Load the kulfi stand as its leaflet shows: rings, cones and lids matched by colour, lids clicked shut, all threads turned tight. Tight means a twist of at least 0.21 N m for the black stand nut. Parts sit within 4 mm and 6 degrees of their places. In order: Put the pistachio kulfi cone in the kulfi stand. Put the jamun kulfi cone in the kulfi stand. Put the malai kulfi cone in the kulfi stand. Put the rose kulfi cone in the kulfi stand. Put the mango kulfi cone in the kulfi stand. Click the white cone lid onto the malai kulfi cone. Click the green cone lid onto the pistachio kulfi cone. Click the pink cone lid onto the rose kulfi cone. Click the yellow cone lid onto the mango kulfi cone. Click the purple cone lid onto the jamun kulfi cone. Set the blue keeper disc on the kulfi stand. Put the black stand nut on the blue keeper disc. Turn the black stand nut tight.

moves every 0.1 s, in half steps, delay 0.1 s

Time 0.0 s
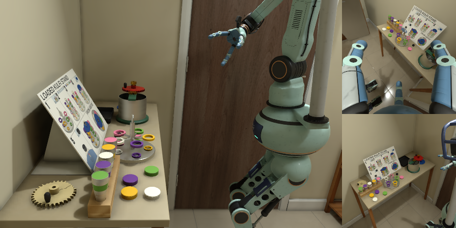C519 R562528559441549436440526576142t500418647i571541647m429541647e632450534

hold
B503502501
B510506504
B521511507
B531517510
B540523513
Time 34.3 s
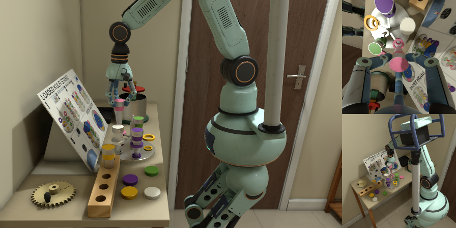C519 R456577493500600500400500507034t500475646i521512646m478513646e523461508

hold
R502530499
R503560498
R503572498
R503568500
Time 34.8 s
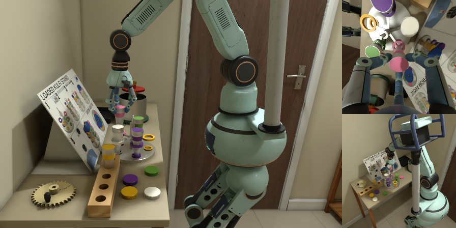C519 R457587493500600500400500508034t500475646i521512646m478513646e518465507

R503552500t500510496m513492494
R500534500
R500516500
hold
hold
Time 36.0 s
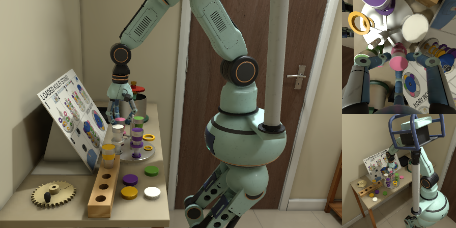C519 R457592493500600500400500508044t500469646i525515646m474515646e515467506

R500422483500496500500t500495500
R502412464500492500500
R501432436500486500500
R501462411499480498500
R502498398499478498500
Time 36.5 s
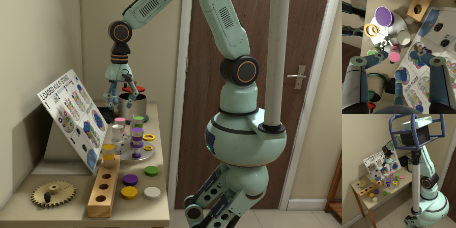C519 R457574480500600500400500497056t500464646i531518646m469518646e524462504

R502524396500478500500
R502536396500478500500
R502538398499478498500
R502540398497478500500
R501540404498478501500
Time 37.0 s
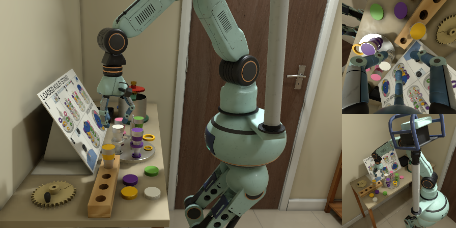C519 R457583451500600501403501476056t500464646i531518646m469518646e516470490

R502532420498482501500
R502524440498486501500
R500512468
hold
hold
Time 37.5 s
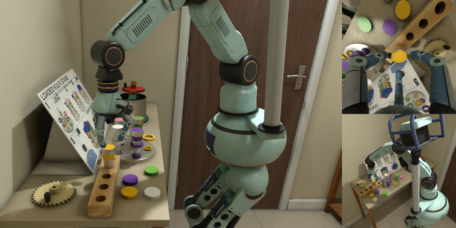C519 R457588438500600501406500467056t500464646i531518646m469518646e513476482

hold
hold
R500524500
R500546500
R500544500
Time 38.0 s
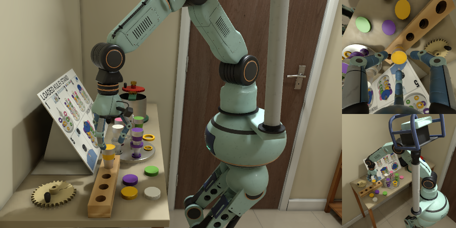C519 R457593438500600500406500467056t500464646i531518646m469518646e512478481

R500528500
R500514500
hold
hold
Rt500505500i496497500m505497500
Rt500501500i497498500m503498500
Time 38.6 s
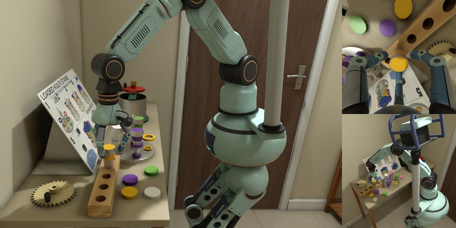C519 R457597438500600500406500467055t500465646i531518646m469517646e510480480

Rt500511497i485491495m515492495
Rt500503500i497498500m504498500
Rt500502501i498499501m503499501
Rt500501500i497499500m503498500
Rt500515495i481489492m519489491
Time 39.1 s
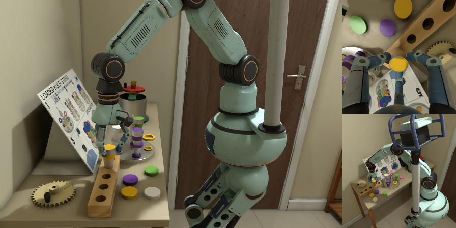C519 R457597438500600500406500467041t500470646i525514646m476514646e510480480

Rt500526488i468482481m531482480
Rt500527487i467481479m533482478
Rm532482478
Ri469482480m531483479
Rt500525488i470483480m530483480
Rt500524488i470483481
R500496500
R500476500
R500450500
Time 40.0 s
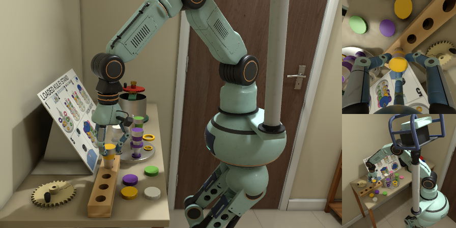C519 R457596438500600500406500467034t500473645i521512645m479512645e511479480

R501426502500498500500
R505408507
R510404517500496500500
R518408532500494500500
R528420549502490499500
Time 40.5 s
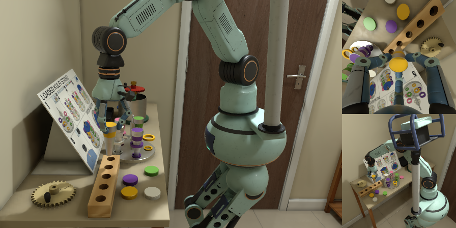C519 R459574441499600500407499464034t500473645i521512645m479512645e521468488

R535432563502486499500
R542452573500484497500
R546468582500484500500
R549486586500484500500
R550502587502482499500
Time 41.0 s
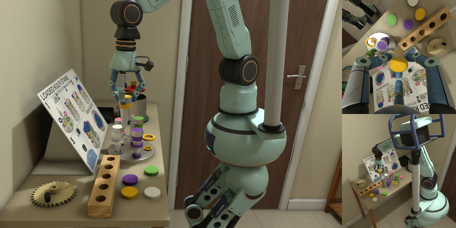C519 R470560460499600499412499452034t500473645i521512645m479512645e536456503

R547518584502482499500
R545532581502484499500
R543546575502484499500
R537556567502486499500
R525554546502490499500
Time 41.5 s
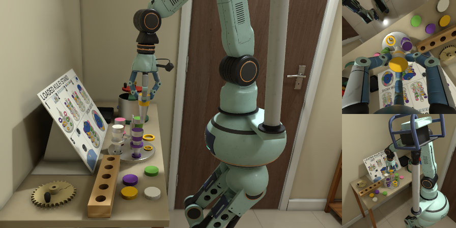C519 R482567480500600499420499440034t500473645i521512645m479512645e544452510

R513546522
R506528508
R501508502501500502500
hold
hold
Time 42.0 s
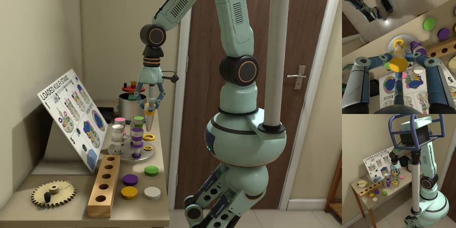C519 R485577486500600500423500436034t500473645i521512645m479512645e542453510

R500500500
hold
hold
R500530500
R500560497
R500570497
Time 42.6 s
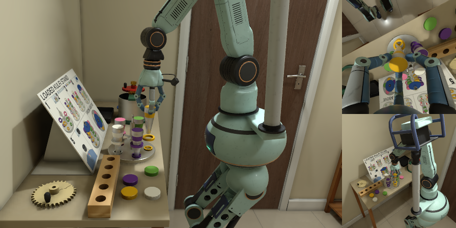C519 R486581486500600500423500436034t500473645i521512645m479512645e541454509

R500566500
R501552502
R501534502
R500516500
hold
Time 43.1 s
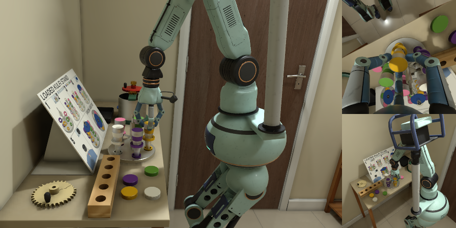C519 R486595486500600500423500436034t500473645i521512645m479512645e528459504

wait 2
Rt500513495i484490492m516491492
R500498500t500500499i499500500m501500500
R500496500t500498500i502501500m498501500
R500492500t500496500i503502500m497502500
R500474500t500490501i509505500m490506500
R502452496t500488501i511507501m488507501
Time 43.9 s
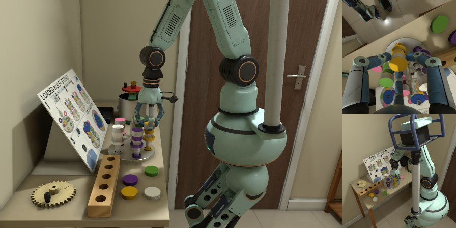C519 R485594486500600500423500436041t500470645i524514645m476514645e530458505

R504434478500504500500t500493501i508505501m491505501
R504430458500508500500
R507462431500512497500
R511500411500516497500
R509526405500516500500
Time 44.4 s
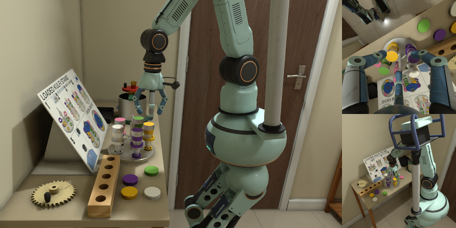C519 R487580474500600500419500442062t500461646i533519646m466519646e537455504

R509536405499516498500
R511542409499516498500
R513544408497518500500
R512542406498518501500
R510542407498516501500
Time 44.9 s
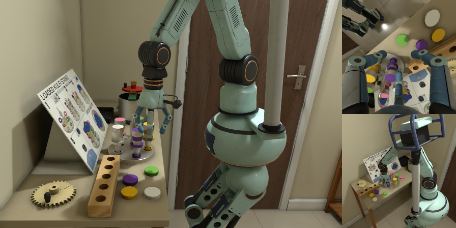C519 R489589451500600501411500454062t500461646i533519646m466519646e530461491

R510544407497516500500
R511544409497516500500
R512550413497516500500
R510558424497514500500
R506558449500510500500
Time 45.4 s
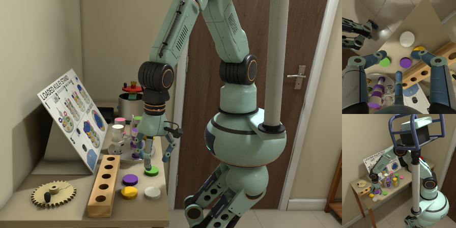C519 R492601426500600500405500468062t500461646i533519646m466519646e524473473

R503550473
R500528490
hold
R500500500
hold
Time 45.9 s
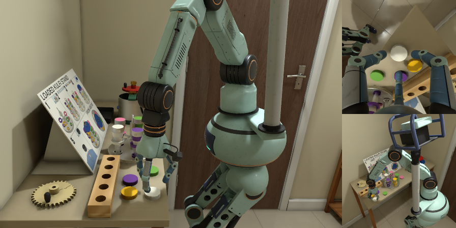C519 R492611419500600501404500473062t500461646i533519646m466519646e521481465

R500502500
hold
hold
hold
R502522499
R504544495
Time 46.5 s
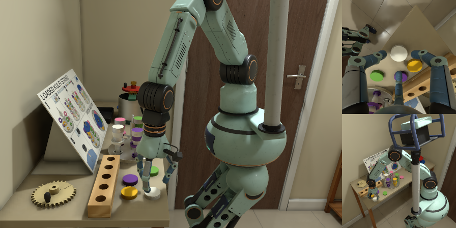C519 R492611419500600500404500473062t500461646i533519646m466519646e521482464

R502544496
R500528497
R500514500
hold
hold
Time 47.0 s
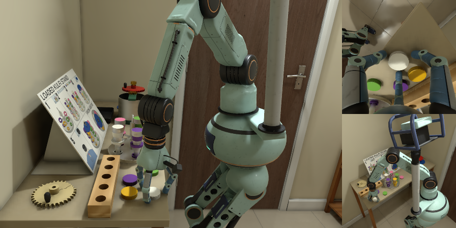C519 R493620418500600500404500473062t500461646i533519646m466519646e519487461

Rt500505500i496498500m504498500
Rt500509500
Rt500504500i496498500
Rt500504500i496498500m504498500
Rt500503500i497498500m504498500
Ri497498500m504498500
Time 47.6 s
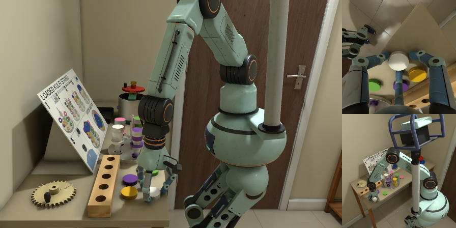C519 R493620418500600500404500473051t500467646i529517646m470517646e519486461

Ri497498499m503498499
Rt500511496i485491494m515491494
Rt500520492i475486488m525486488
Rt500520492i476486488m525486488
Rt500517493i478488490m522488490
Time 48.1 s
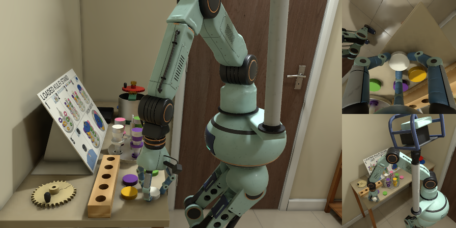C519 R493620418500600500404500473042t500472646i525514645m474515645e519487461

Rt500515494i480489491m520489491
Rt500513495i482490493m518490493
R500496500t500512496i484491494m516491494
R500478503t500511496i485492494m515492494
R497454507i485492494
R487434519t500510497i486492495m514492495
R475426537
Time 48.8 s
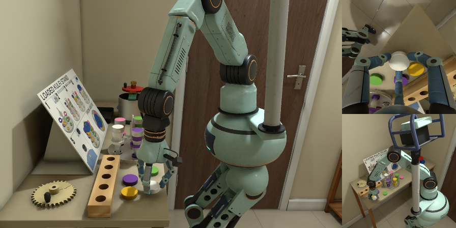C519 R491611420500600500404500473042t500472646i525515646m474515646e521480466

R463436558i487493495m513493495
R454450570t500510496
R450460575500500500500t500509497i488494496m512494496
R448464576i489494496
R450466577t500508497m511494496
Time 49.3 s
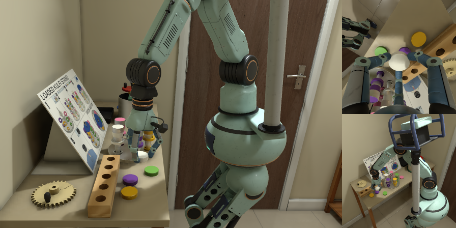C519 R480597439500600499404500473043t500472646i526515646m474515646e521471481

R450466577
R450466577
R450466577
R448464576
R448466576
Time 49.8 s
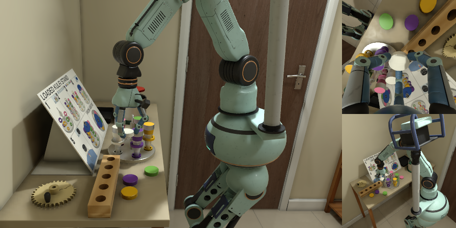C519 R466587460500600499404500473043t500471646i526515646m474515646e520466494

R450466577
R452468574
R460472561
R470480544
R485490520
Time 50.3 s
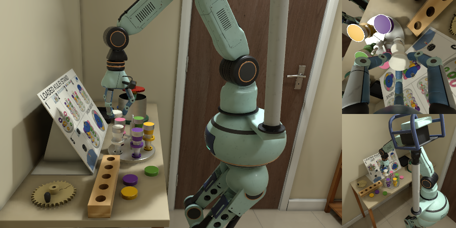C519 R455579478500600500404500473043t500471646i526515646m474515646e520465502

R496498508
hold
hold
hold
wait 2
R515512487t500516493i479488490m521488490
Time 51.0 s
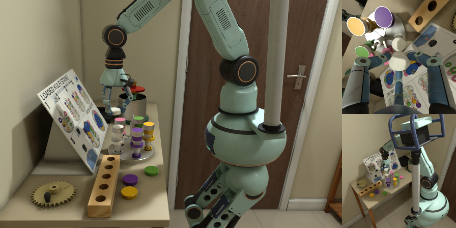C519 R454579479500600500404500473043t500471646i526515646m474515646e519465502

R529526475t500526487i468482481m532482481
R525534480t500527486i466481479m534481479
R511538492t500526487
R502536499
R500532500
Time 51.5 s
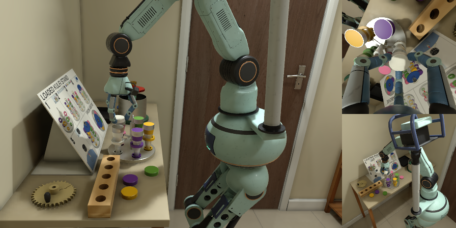C519 R459587475500600500404500473041t500473645i525515645m474515645e517467500

R500528500
R500526500
R500524500
R500522500
hold
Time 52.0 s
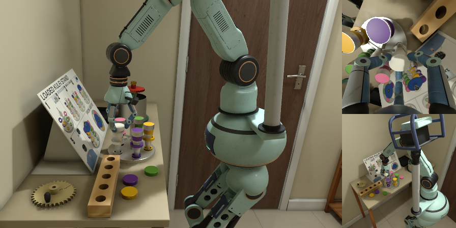C519 R459593475500600500404500473041t500473645i525515645m475515645e514469498

hold
R500518500
hold
R500514500t500519492i474485487m526485487
R500506500t500507498i490494497m510494497
R500496500t500499500i501500500m499500500
R500494500t500497500i502501500m498501500
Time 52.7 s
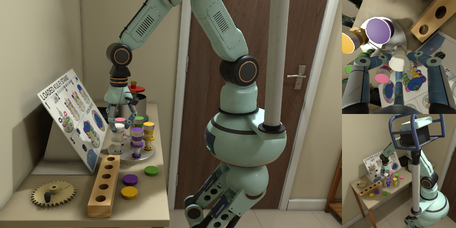C519 R459593475500600500404500473042t500472645i526515646m474515645e515469498

R500490500t500496500i504502500m496502500
R500468500t500492500i507504500m494504500
R505446497t500492501i506504501m494504501
R525432480500496500500m496502501
R548432464500492500500t500497501i502501501
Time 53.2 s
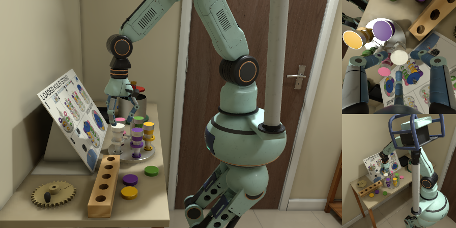C519 R460584474500600500404500472059t500463646i533519646m467519646e519466500

R568456447500488500500
R579494439499484498500
R579528439500484497500
R573552444500488497500
R563570450499490498500
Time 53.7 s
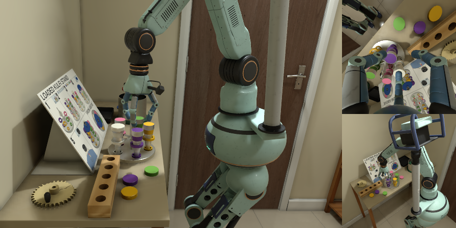C519 R480583458500600501408500460062t500461646i534520647m466519647e530460496

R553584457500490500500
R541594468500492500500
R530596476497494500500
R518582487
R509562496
